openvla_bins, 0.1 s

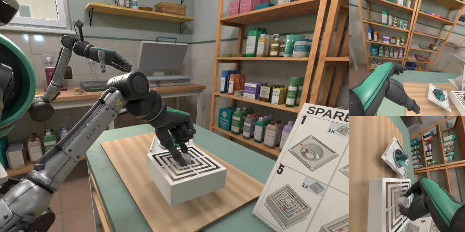R 23 96 482, 46 88 10, 30 -27 91, 16, tips 15 22 124, 16 62 126, 7 45 62, -10 42 56, -22 41 51. L -237 -198 803, 57 76 -32, -73 29 -62, 96, tips 15 12 123, 21 -106 124, 4 -106 125, -13 -107 122, -28 -104 102. Camera 338, 1 -96 -28

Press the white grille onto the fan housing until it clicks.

128 120 126 128 128 128 3 128 128 128 128 128 128 128 128 128 128 128 128 128 128 128 128 128 128 128 128 128 255 128 128 128 128 128 128 128 128 128 128 128 128 128 128 128
